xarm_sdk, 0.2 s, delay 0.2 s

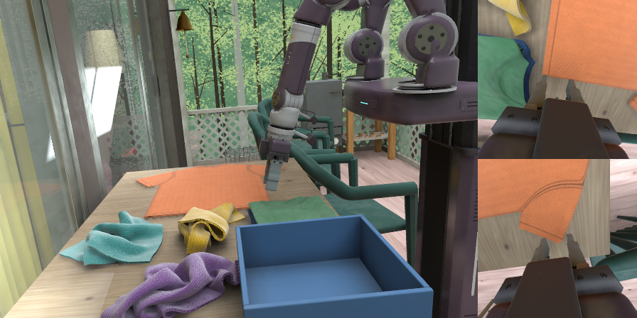R 336 -212 57, 26 1 -97, 1 -100 0, 38. L 408 91 54, 25 0 -97, 1 -100 0, 40. Base. Camera 504 1016 373, -2 -97 -26, -100 4 -8
right.set_servo_cartesian([335.7, -211.9, 57.4, -179.9, -15.0, 0.8])
right.set_gripper_position(342)
left.set_servo_cartesian([408.3, 90.7, 53.8, -179.9, -14.4, 0.5])
left.set_gripper_position(362)
base.move(0.0, 0.0, 0.0)

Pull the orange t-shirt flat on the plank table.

right.set_servo_cartesian([348.4, -207.0, 36.9, -179.7, -14.5, 0.8])
right.set_gripper_position(335)
left.set_servo_cartesian([421.1, 92.1, 33.9, -179.9, -14.4, 0.5])
base.move(0.0, 0.1, 0.0)
